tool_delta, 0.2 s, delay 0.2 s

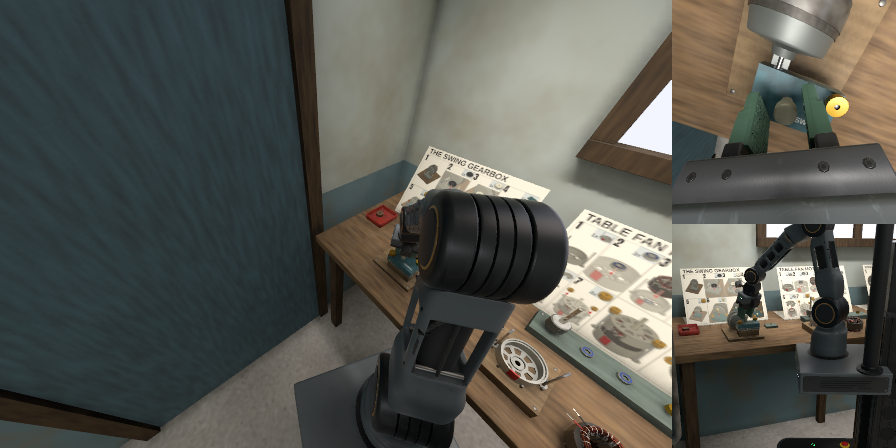R 222 541 471, 14 94 32, 92 0 -39, 34. Base. Camera 650, 0 68 74, 100 0 0

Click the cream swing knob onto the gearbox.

R505499484500500500500 B500500500
